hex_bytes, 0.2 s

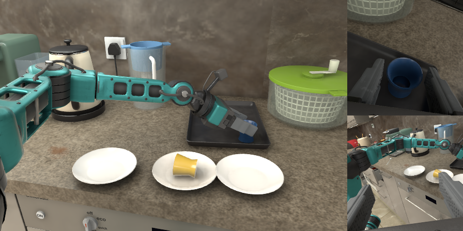R 163 146 127, -63 7 77, 77 5 63, 94. L 190 347 689, 86 49 13, 15 -1 -99, 61. Camera 1318, -1 42 91, 100 1 0

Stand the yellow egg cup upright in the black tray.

8008008008008008000008AA8126E17F97D980C5AB
